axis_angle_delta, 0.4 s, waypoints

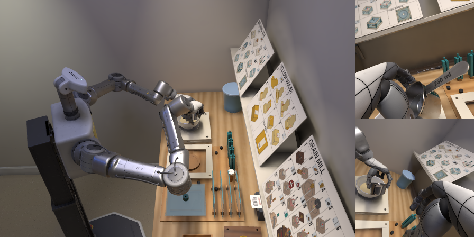R 622 -98 352, 14 10 -99, 80 57 17, 40, tips 14 23 134, 26 79 135, 7 79 135, -11 44 71. L 695 149 181, 14 -38 -92, -97 13 -20, 69, tips 11 -7 134, 26 -92 135, 7 -92 134, -12 -46 60. Base. Camera 133 -1331 1432, 24 74 -63, 93 -35 -6

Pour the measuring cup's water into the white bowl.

right position: 0.0 0.0 0.0; gripper: 4.0; thumb: 0.0 0.1 0.0; index: 0.0 0.0 0.0; middle: 0.1 -0.1 0.0; ring: 0.0 0.0 0.0
left position: 0.0 0.7 -0.4; rotation: -0.99 0.11 0.00 10.9; gripper: 5.4; thumb: -0.1 -2.7 -0.3; index: -0.2 1.3 -0.1; middle: 0.0 1.3 -0.2; ring: 0.0 0.0 0.0
base: 0.0 0.0 0.0
